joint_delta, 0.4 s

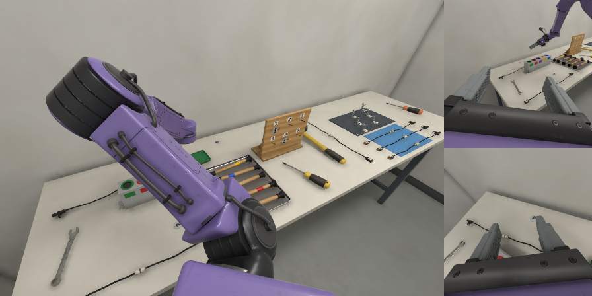R joints 136 4 -60 119 145 -78 82, 461 -579 183, 85 -14 -51, -24 -96 -12, 63. L joints 141 49 26 102 59 -68 67, 519 122 311, 9 -99 -7, -97 -7 -25, 94. Torso joints 717. Head -78 39. Camera 67 -84 624, 16 -76 -63, -98 -20 0

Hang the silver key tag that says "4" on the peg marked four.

R322486547300453720603493 L499500501499500499501500 E501500
